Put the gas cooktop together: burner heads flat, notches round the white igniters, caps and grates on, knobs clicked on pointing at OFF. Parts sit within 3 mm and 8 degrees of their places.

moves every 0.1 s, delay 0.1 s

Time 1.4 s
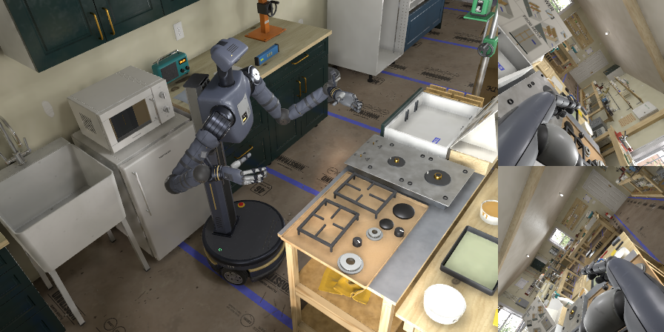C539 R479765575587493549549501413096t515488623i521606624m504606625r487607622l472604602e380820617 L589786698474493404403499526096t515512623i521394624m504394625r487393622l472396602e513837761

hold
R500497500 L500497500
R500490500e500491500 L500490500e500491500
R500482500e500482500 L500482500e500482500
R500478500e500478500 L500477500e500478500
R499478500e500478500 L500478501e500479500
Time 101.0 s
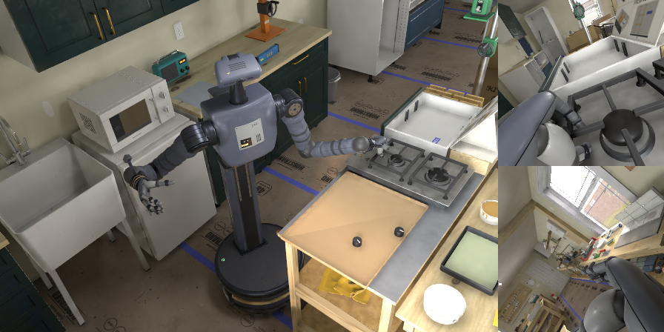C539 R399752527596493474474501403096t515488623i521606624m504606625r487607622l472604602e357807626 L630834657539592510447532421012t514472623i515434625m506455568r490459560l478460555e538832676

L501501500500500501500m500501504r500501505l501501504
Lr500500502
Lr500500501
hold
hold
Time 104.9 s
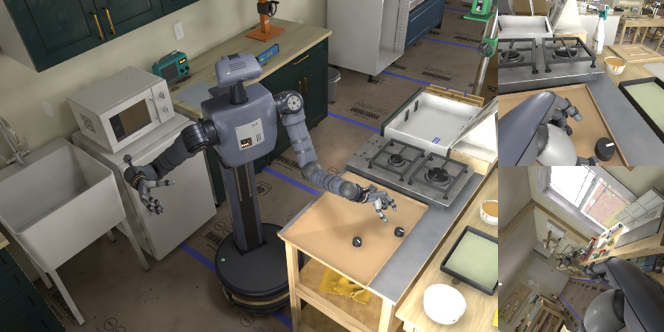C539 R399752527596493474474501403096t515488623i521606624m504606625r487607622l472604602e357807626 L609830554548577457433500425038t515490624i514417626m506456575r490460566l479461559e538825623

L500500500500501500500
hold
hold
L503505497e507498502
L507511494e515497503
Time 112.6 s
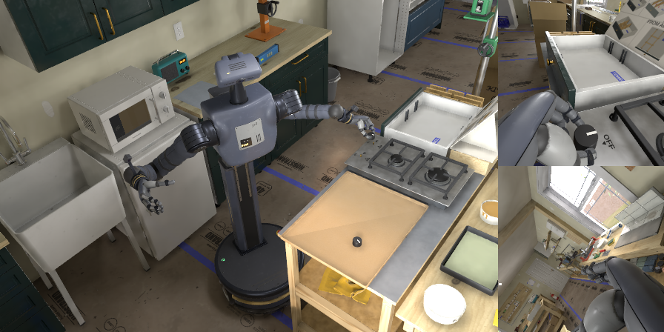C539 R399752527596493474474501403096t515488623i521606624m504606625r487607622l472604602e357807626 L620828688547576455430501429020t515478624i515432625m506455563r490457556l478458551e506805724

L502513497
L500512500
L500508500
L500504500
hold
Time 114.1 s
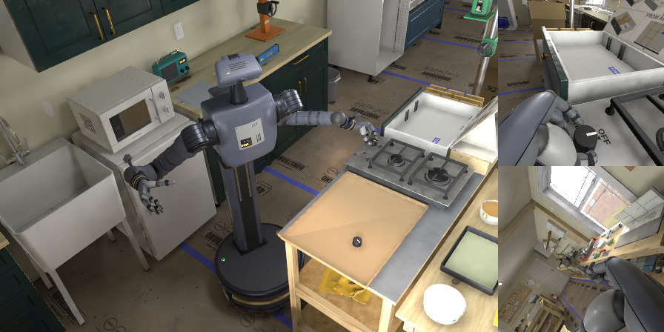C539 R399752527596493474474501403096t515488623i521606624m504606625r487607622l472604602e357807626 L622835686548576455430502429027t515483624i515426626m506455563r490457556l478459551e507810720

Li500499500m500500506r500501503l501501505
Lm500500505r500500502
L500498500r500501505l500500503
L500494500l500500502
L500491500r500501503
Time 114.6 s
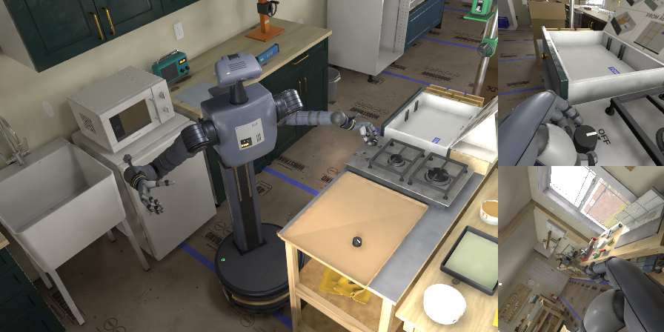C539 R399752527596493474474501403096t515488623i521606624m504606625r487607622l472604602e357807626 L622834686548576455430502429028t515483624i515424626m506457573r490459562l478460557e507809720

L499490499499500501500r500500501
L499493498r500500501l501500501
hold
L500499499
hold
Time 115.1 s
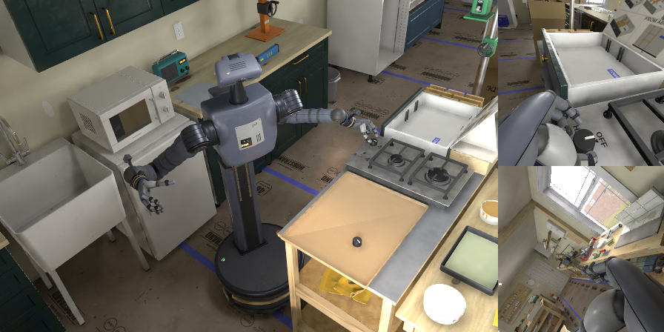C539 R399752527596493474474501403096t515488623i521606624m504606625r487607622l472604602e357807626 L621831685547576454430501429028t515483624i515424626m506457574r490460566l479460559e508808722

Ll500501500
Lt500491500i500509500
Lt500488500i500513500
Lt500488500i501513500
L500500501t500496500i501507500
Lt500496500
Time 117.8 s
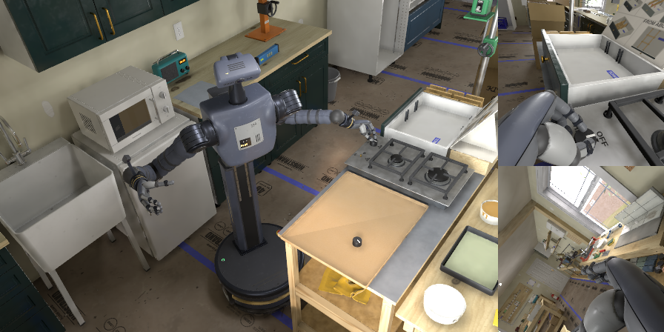C539 R398753527596493474474501403096t515488623i521606624m504606625r487607622l472604602e357807626 L621832686549574454429503429002t519465623i517439625m507456573r490460565l479461559e507809721

L500510498t498510501i499496500m500500501r500500501l501500500
L499506497t498528504i498480502m500500502r500500502l500500502
L499500497t498532503i498475502r500500502
L500495500t497530502i498473502m500500502
L500490503t499514500i499483500
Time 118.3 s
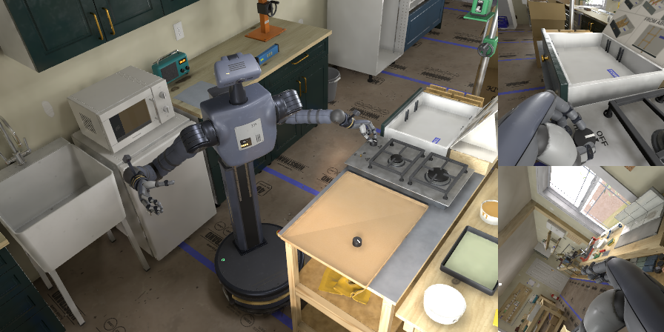C539 R398753527596493474474501403096t515488623i521606624m504606625r487607622l472604602e357807626 L621832685547575454430501429021t516479624i516429625m507456573r490460565l479461559e507809721

L496482499500501500500t500503500i500497500
L492475491500503500500t500498500i500503500e503487510
L492476477500506500500e508491508
L494484461500509501500e513509494
L496491451500512501500t500499500e518517488
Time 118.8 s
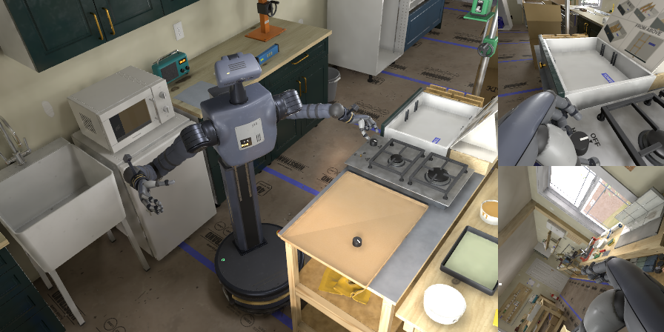C539 R399752528596493474474501403096t515488623i521606624m504606625r487607622l472604602e357807626 L618822681545575452426501432039t515491624i515416626m507456575r490460566l478461559e509804725

L497496448500512500500e523513491
L497498447500512500500e527509493
L496497447500512500500e530508492
L496498447500512500500e532508490
L496499447500512500500e533508488
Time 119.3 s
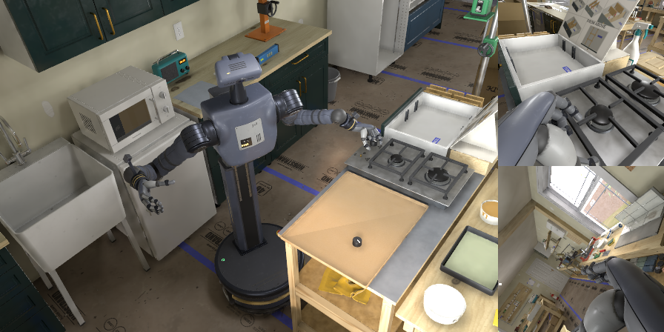C539 R399752527596493474474501403096t515488623i521606624m504606625r487607622l472604602e357807626 L615819652533576444413501450038t515490624i515416626m507456575r490460566l478461559e522811719

L494500447500513500500e533506485
L492501447500513500500e532506484
L490502448500512501500e531506482
L489502449500512501500e530506480
L487504449500513500500e528506478
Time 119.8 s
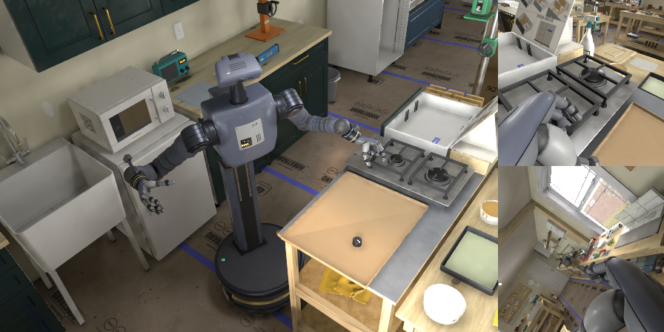C539 R399752528596493474474501403096t515488623i521606624m504606625r487607622l472604602e357807626 L610819623519576438404501472038t515490624i515416626m507456575r490460566l478461559e540815710

L486505449500513500500e526506477
L484505449500513500500e524505474
L483506450500513500500e522505472
L482506451500513500500e519506471
L481507451500513501500e516506469
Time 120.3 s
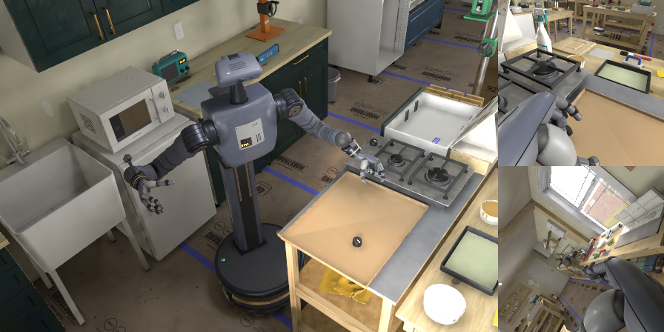C539 R399752527596493474474501403096t515488623i521606624m504606625r487607622l472604602e357807626 L601822594503577436400501496038t515490624i515416626m507456575r490460566l478461559e554819696

L480508451499513501500e513506467
L479509451499513500500e509507467
L478509452500513500500e507506465
L477509453500513500500e505505464
L478509456500511501500e503505467
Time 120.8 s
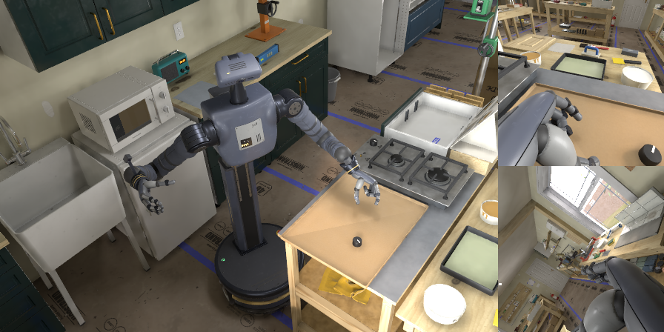C539 R399752527596493474474501403096t515488623i521606624m504606625r487607622l472604602e357807626 L588826567487577437402501521038t515490624i515416626m507456575r490460566l478461559e561822677

L481508461500510501500
L485506470500508500500
L489504479499506500500
L494502488499504500500
L498501496
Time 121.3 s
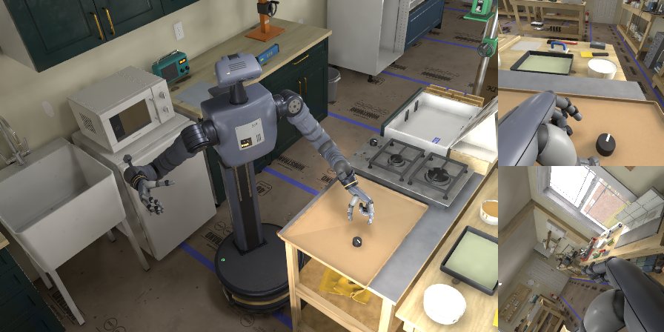C539 R399752527596493474474501403096t515488623i521606624m504606625r487607622l472604602e357807626 L578830549476577441407500537038t515490624i515416626m507456575r490460566l478461559e561824662

hold
hold
L500500500
L500503498
L499507494
L497514489500499501500
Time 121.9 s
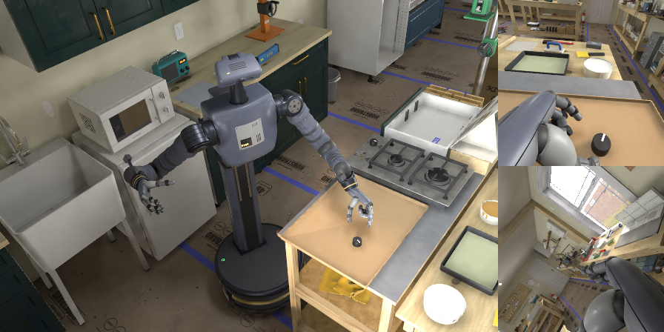C539 R399752527596493474474501403096t515488623i521606624m504606625r487607622l472604602e357807626 L577831547476577441408500539038t515490624i515416626m507456575r490460566l478461559e561824661

L496522485
L496525483
L496523484
L496519488
L497514493
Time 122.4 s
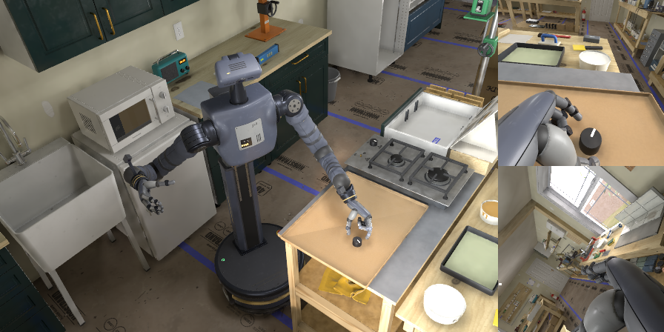C539 R399752527596493474474501403096t515488623i521606624m504606625r487607622l472604602e357807626 L575842539475577441408500538038t515490624i515416626m507456575r490460566l478461559e556827655

L498509496
hold
hold
hold
Lt500496500i500505500
hold
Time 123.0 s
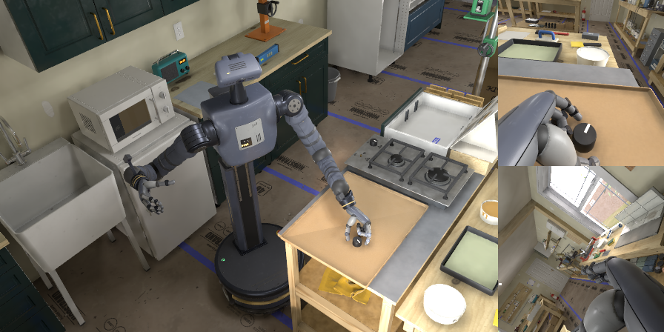C539 R399752527596493474474501403096t515488623i521606624m504606625r487607622l472604602e357807626 L574846537475577441407500538038t515490624i515417626m507456575r490460566l478461559e554828654

Lt500496500i500505500
Lt500496500i500505500
Li500506500
Lt500496500i500506500
Lt500496500i500506500
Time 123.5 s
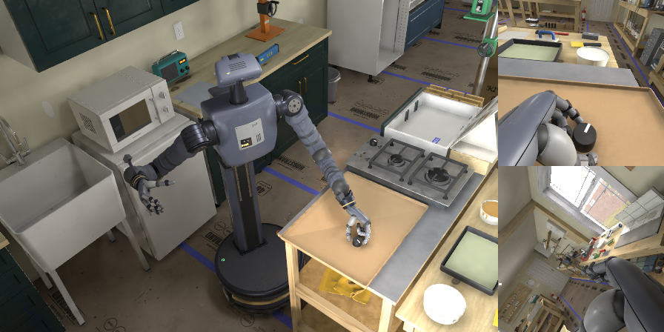C539 R399752527596493474474501403096t515488623i521606624m504606625r487607622l472604602e357807626 L574846537475577441407500538027t515483624i515426626m507456575r490460566l478461559e554828654

Lt500496500i500506500
Lt500496500i500506500
Lt500499500i500501500
Lt500495499i501506498m500500499
Lt501489498i502511497m500500497r500500498l500500498
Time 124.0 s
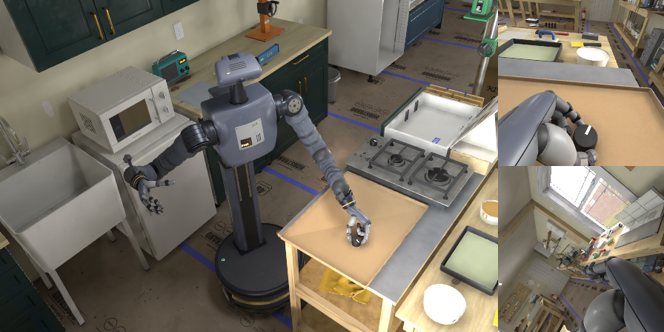C539 R399752527596493474474501403096t515488623i521606624m504606625r487607622l472604602e357807626 L574846537475577441407500538022t515480625i515431626m507456575r490460566l478461559e554828654

Lt501485497i502515496r500500497l501500497
Lm500500497
Lt501485497m500500497r500500497l501499498
Lm500500497r500500497l501499498
Lm500500497l500500498
Lt501487498i501512497m500500497r500500497l500500498
Lt501492499i501508499m500500497l500500498
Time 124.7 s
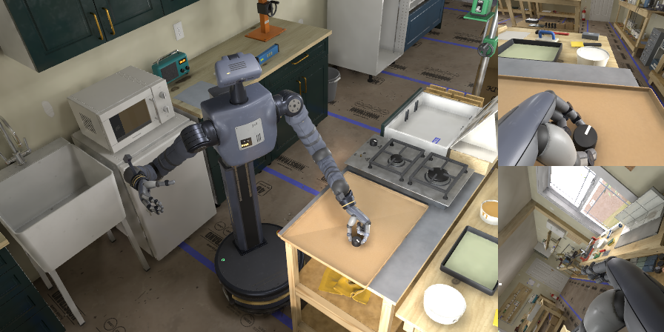C539 R399752527596493474474501403096t515488623i521606624m504606625r487607622l472604602e357807626 L574846537475577441407500538020t515479624i515433625m507456568r491460560l479460555e554828654

L500497500t501494499i501506499m500500497r499499498l500499498
L500491500t500494499m500499498
L501483504500499500500r500498499e507497501
L502476510t500493499
L504474520500499500500
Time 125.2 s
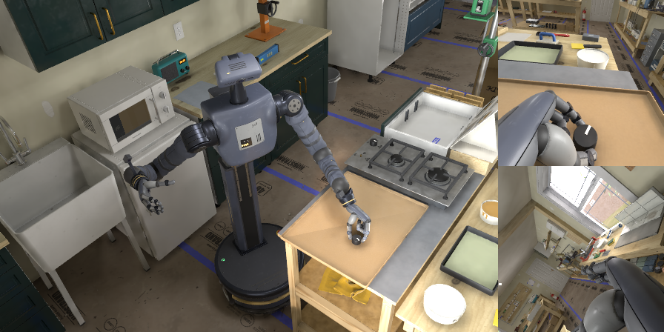C539 R399752527596493474474501403096t515488623i521606624m504606625r487607622l472604602e357807626 L574842538476577440407500537021t515480624i515432626m507455564r490459558l479459552e555827654

L506476534500497500500
L508481544500496500500i501508498m500500501
L509486548500497500500t501491499i501509498m499500500
L510489549500497500500t501489498i501510497m500500499r499499499e506489547
L509491550500496501500t501487498i501511497l500499499
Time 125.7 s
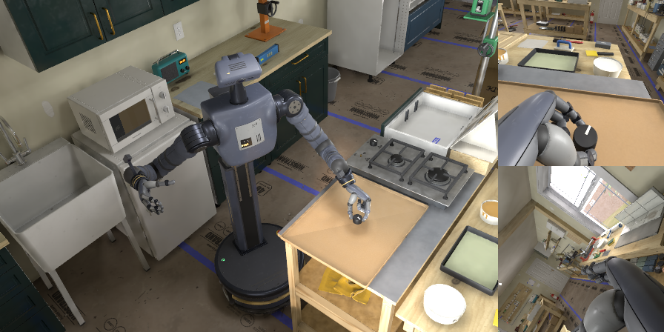C539 R399752527596493474474501403096t515488623i521606624m504606625r487607622l472604602e357807626 L578831557479577439405500532021t515480624i515432625m507455565r490458557l479459552e559825669

L509493550500496501500t501486497i502513497m500500499
L509494550500497500500t501485497i502514497m500500499
L510494550500496500500i502514496r500500499
L510494550500496500500
L509495550501496500500
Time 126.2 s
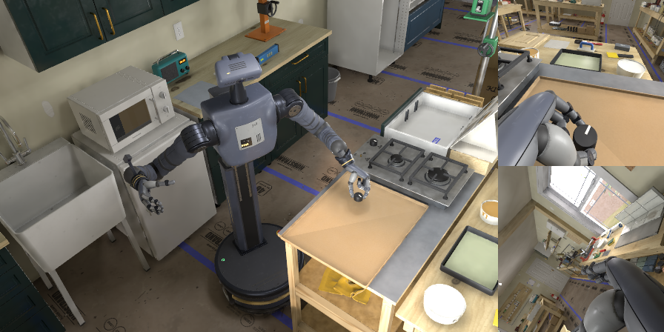C539 R399752527596493474474501403096t515488623i521606624m504606625r487607622l472604602e357807626 L584826584483576438403499525020t515479624i515432626m507455563r490457556l478458551e557816697

L509497550501496500500
L509498551500496500500e471474544
L509498551500496500500e468471541
L509498550500496500500e464473535
L510499550500496500500t501488497i502512497e456483525
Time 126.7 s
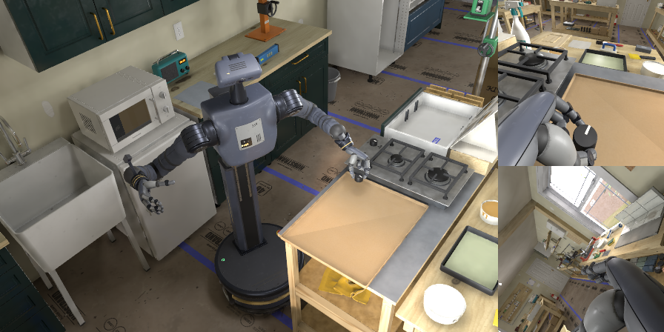C539 R399752527596493474474501403096t515488623i521606624m504606625r487607622l472604602e357807626 L590824612488577437402499518020t515479624i515433625m507455563r490457556l478458551e543803722

L510501551500496500500t500489498i501511498e450494514
L509501551500496500500t500494499i500506499e450499507
L509501550501496500500m500500501r500500501e455502501
L509502550501496500500l500501501e460505496
L509502550500497500500m500500502r500500501e466507493
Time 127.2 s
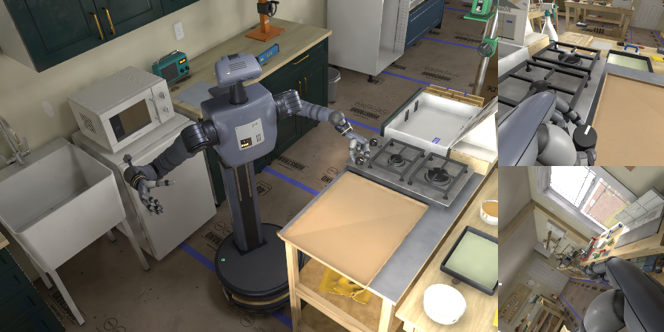C539 R399752527596493474474501403096t515488623i521606624m504606625r487607622l472604602e357807626 L596824640493577436401499511021t515479624i515432626m507455563r490457556l478458551e518798730

L509502549500497500500e474501496
L508502545500497500500e481502495
L507502540500497500500e486505494
L506502531500497500500e491510491
L504502521e496510492
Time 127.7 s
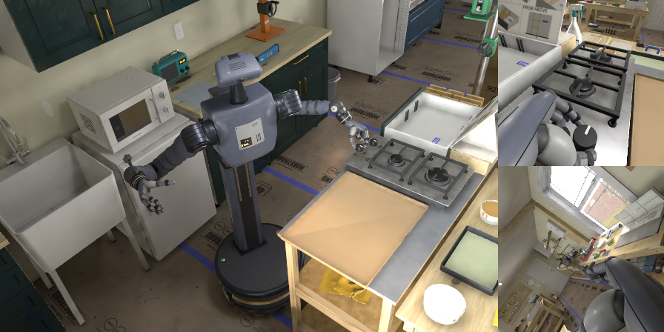C539 R399752528596493474474501403096t515488623i521606624m504606625r487607622l472604602e357807626 L601825666497577436400499504021t515480624i515432626m507455565r490457557l478459552e505800727

L503501512
hold
L500500501
hold
L500500500
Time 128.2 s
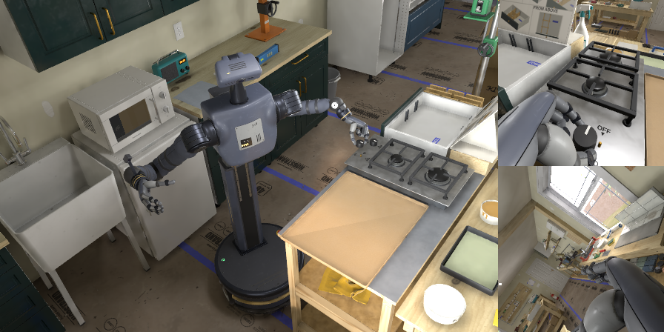C539 R399752528596493474474501403096t515488623i521606624m504606625r487607622l472604602e357807626 L603826672497577436400499503021t515480624i515432626m507455565r490457557l478459552e503802726

L500501497
L500503492500500499500
L500506486
L500509480499500498500
L501511481
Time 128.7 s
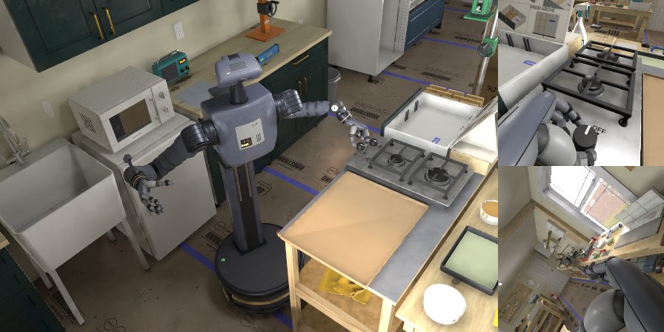C539 R399752528596493474474501403096t515488623i521606624m504606625r487607622l472604602e357807626 L603828668498577436400500503021t515480624i515432626m507455565r490457557l478459552e504804724

L500513489500500499500
L500514496
L500512499
L500508500
hold
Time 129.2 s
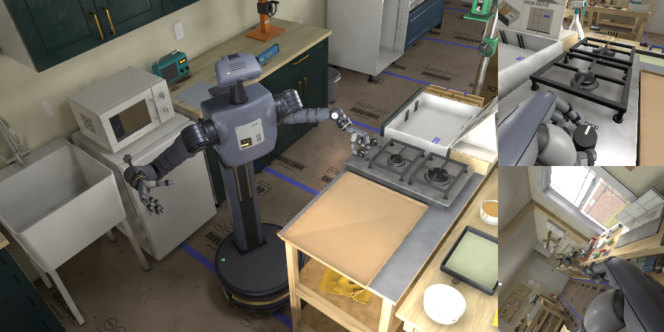C539 R399752528596493474474501403096t515488623i521606624m504606625r487607622l472604602e357807626 L603834663500576435400502503021t515480624i515432626m507455565r490457557l478459552e503808720

hold
hold
Lt500497499i501504499
L500500500t501500500i500500501
Lt500501500i500498500
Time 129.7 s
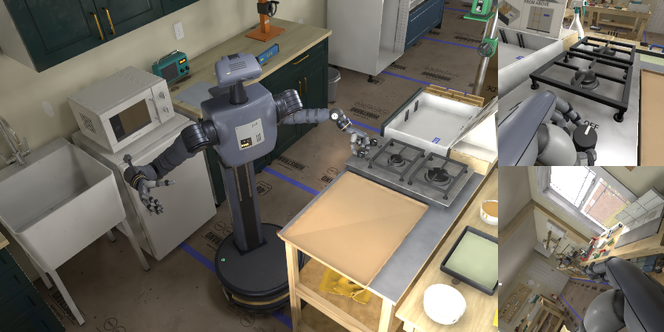C539 R399752527596493474474501403096t515488623i521606624m504606625r487607622l472604602e357807626 L603835664500576435400502503022t515480624i515432626m507455565r490457557l478459552e503809720

Lt500503500i500497500
Lt500504500i500497499
Lt500504500i500493499m500501502r500500502l500500502
Lt500501500i500495500m500501505r500502503
Lt500499500m500500506r500502504l501502505
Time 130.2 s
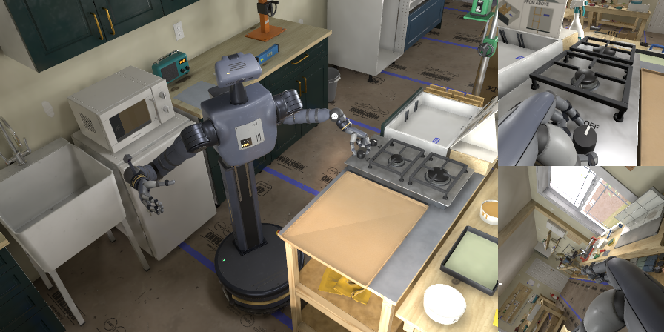C539 R399752527596493474474501403096t515488623i521606624m504606625r487607622l472604602e357807626 L603835663500576435400502503029t515484624i515425625m507456566r490458558l478459553e503809720

L500498500m500500506r500501502
L500493500r500500502l500500503
L499491500r500500502l500500502
L498491501500500502500m500500501
L498493501r500500502l501500501
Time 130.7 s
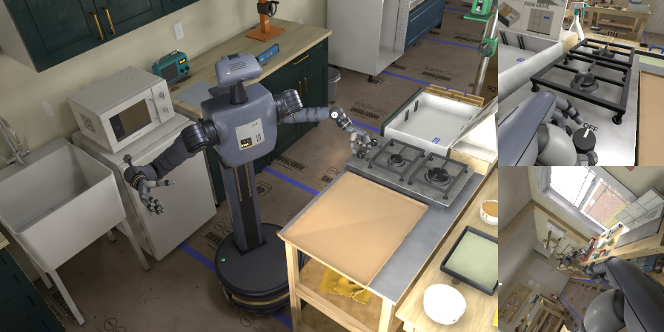C539 R399752527596493474474501403096t515488623i521606624m504606625r487607622l472604602e357807626 L602832664499576435400502503028t515483624i515423626m507456573r490459563l478461558e503808721

L499496500r500500502l501500501
L500499500r500500502
Lr500500502
hold
Lt500492500i501510500
Lt500488500i501513500
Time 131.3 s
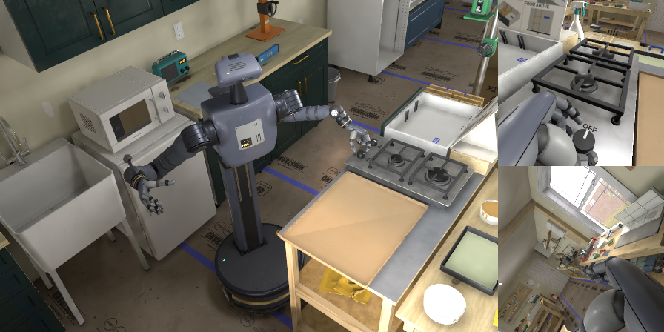C539 R399752527596493474474501403096t515488623i521606624m504606625r487607622l472604602e357807626 L602831664498576435400500503028t515483624i515423626m507456574r490459566l479461559e504807722

Lt500489500i501513499
Lt500491500
Lt500499500i500504499
Lt500496498i500507498m500500499r500500498l500500499
Lt500501500i500499500m499500501r500501500l500500501
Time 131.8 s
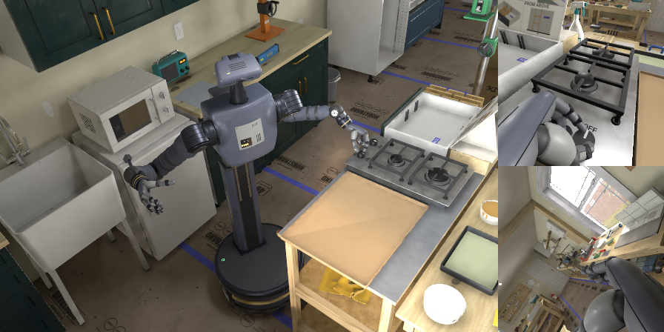C539 R399752527596493474474501403096t515488623i521606624m504606625r487607622l472604602e357807626 L602831664498576435400500503007t515470624i516439625m507456574r490459566l479461559e504807722

Lt500496499i500502499m499500500r500500499l500500499
Lt501491498i501506498m500500497r500500497l500500498
Lt501488497i502510497l501500497
Lt499504501i499494502m500500501r500500502l500500501
Lt499501501i499497501m500500502r500500502l500500501
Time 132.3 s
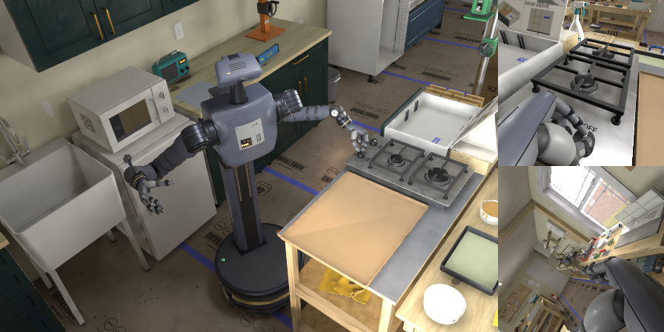C539 R399752527596493474474501403096t515488623i521606624m504606625r487607622l472604602e357807626 L602831664498576435400500503000t516461622i517447622m506456571r490460563l479461557e504807722

Lt499507502i498492502m500500503r500500503l500500502
Lt500498500i500501500m500500501r500500501
Lt501493498i501507498m500500497r500500498l501499498
Lt501488496i502512496r500500497
Lt499505502i499495502m500500501r500500501l500500501
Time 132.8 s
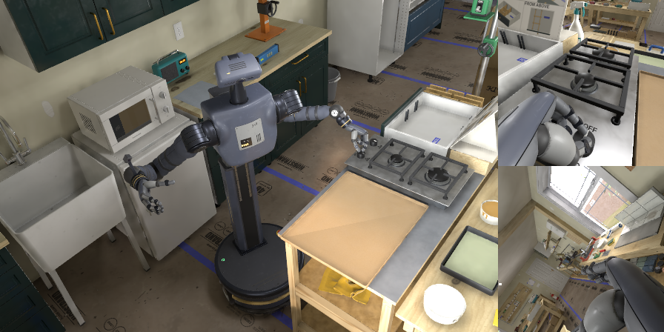C539 R399752527596493474474501403096t515488623i521606624m504606625r487607622l472604602e357807626 L602831664498576435400500503000t516461622i517446623m506456572r490460564l479460558e504807722

Lm500500502r500500502l500500502
Li499493502m500500502l500500502
Lm500500501r500500501l500501501
Lt500501500
hold
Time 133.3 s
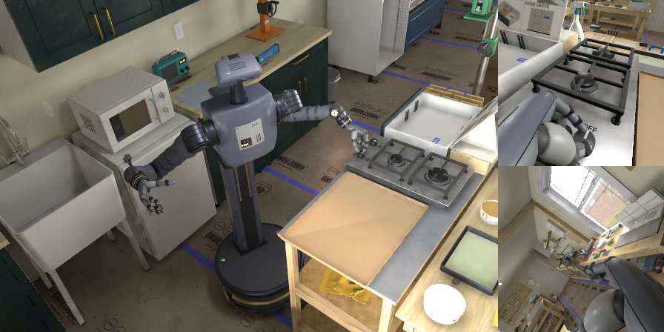C539 R399752527596493474474501403096t515488623i521606624m504606625r487607622l472604602e357807626 L602831664498576435400500503004t515467625i516440625m506456574r490460566l479461560e504807722

L500503500
L500507500
L500511500
L500515499
L500516499
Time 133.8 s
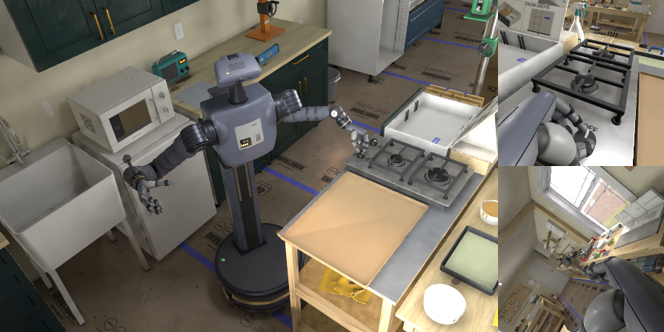C539 R398752528596493474474501403096t515488623i521606624m504606625r487607622l472604602e357807626 L602832664499576435400501503004t518467624i516439625m506456574r490460566l479461560e503807722

Lt496500500
L500515499t494501500i498499501
hold
Lt493501500
L500514499t493510499i497489500
L500512499t491521499i496477500
L500507499t491533498i496465498
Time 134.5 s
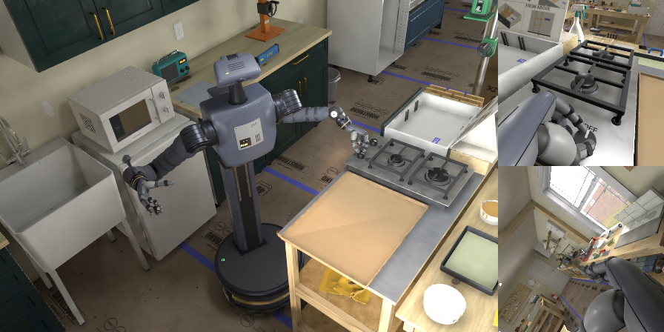C539 R398753527596493474474501403096t515488623i521606624m504606625r487607622l472604602e357807626 L602832664500576434400502503005t518468623i516439624m506456574r490460566l479461560e503808721

L500501500t491540498i496458498
L502496501t501515499i497458496
L501488502t505499501i502496500
L498482506499500500500t505492502i503511503
L496475510498500500500i502514503
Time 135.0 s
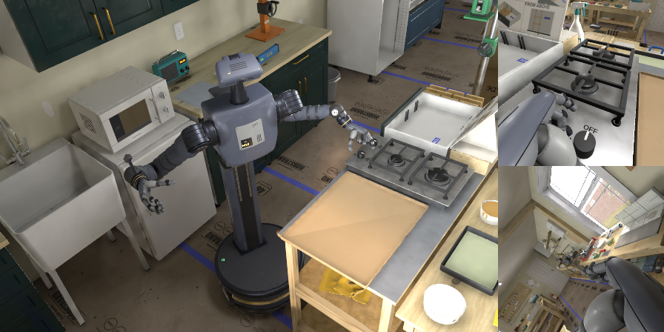C539 R399752527596493474474501403096t515488623i521606624m504606625r487607622l472604602e357807626 L602829664498576435400500503056t513499624i514400623m506456574r490460566l479461560e504806722

L495468513496500500500i500507502e497489507
L494461517495500500500i500503501e496498500
L493460517494500500500e498506495
L493464515494500500500e501508494
L494472512495500500500e504507494
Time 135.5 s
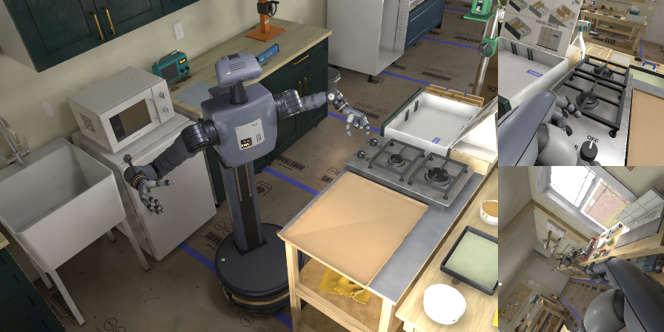C539 R399752528596493474474501403096t515488623i521606624m504606625r487607622l472604602e357807626 L599809672499570429400500502047t515496624i515411626m506456574r490460566l479461560e502804724

L496480508496501501500e506508494
L498489505e506508495
L500496502499500500500
hold
hold
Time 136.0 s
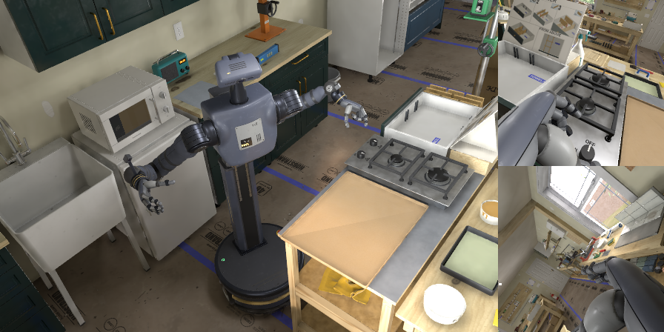C539 R399752527596493474474501403096t515488623i521606624m504606625r487607622l472604602e357807626 L598801676498567426400500503047t515496624i515411626m506456574r490460566l479461560e504808721

hold
hold
hold
hold
hold
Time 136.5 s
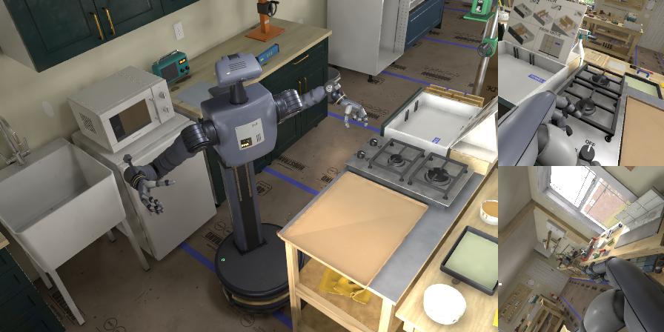C539 R399752527596493474474501403096t515488623i521606624m504606625r487607622l472604602e357807626 L598801676498567426400500503047t515496624i515411626m506456574r490460566l479461560e504808721

hold
hold
hold
hold
hold
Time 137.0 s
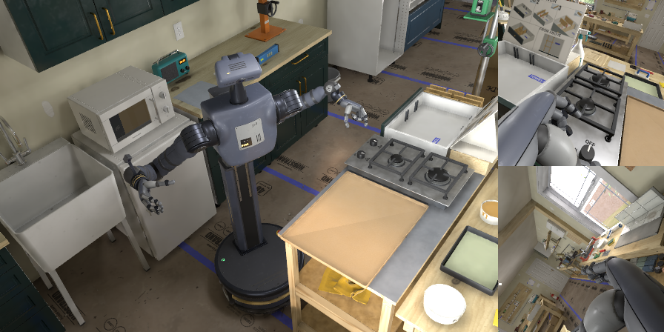C539 R399752527596493474474501403096t515488623i521606624m504606625r487607622l472604602e357807626 L598801676498567426400500503047t515496624i515411626m506456574r490460566l479461560e504808721

done
